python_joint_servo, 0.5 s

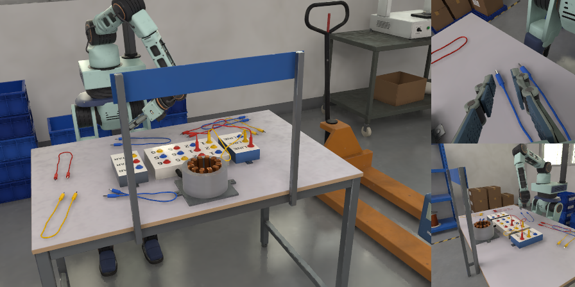R joints -10 63 23 106 -43 76 7, 298 31 879, -42 -68 -60, -86 51 2, 30. Torso joints 450. Base. Camera 1983 -203 1546, -86 31 -41, 35 94 -3
arm.servo_j([-0.180, 1.104, 0.406, 1.855, -0.749, 1.329, 0.122])
arm.gripper.move(0.030)
torso.move(0.450)
base.move(0.000, 0.000, 0.000)

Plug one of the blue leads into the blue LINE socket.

arm.servo_j([-0.200, 1.152, 0.382, 1.840, -0.771, 1.314, 0.135])
